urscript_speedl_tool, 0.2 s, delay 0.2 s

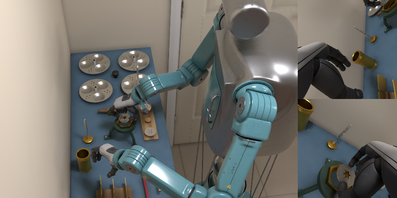R -98 1281 1135, 1 100 1, -97 1 26, 24, tips 17 20 107, 16 74 108, 6 44 64. L -157 1234 875, -34 94 1, 60 23 -77, 56, tips 15 -11 124, 21 -82 125, 4 -83 125. Base. Camera 1386, 0 72 70, 100 0 0

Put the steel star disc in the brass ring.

speedl(in_tool([0.000, 0.000, 0.000, 0.00, 0.00, 0.00]), a=5) # right
rq_move(231) # right
set_thumb([0.000, 0.000, 0.000]) # right
set_index([0.000, 0.000, 0.000]) # right
set_middle([0.000, 0.000, 0.000]) # right
speedl(in_tool([0.000, 0.000, 0.000, 0.00, 0.00, 0.00]), a=5) # left
rq_move(106) # left
set_thumb([0.000, 0.000, 0.000]) # left
set_index([0.000, 0.000, 0.000]) # left
set_middle([0.000, 0.000, 0.000]) # left
set_base([0.000, 0.000, 0.00])
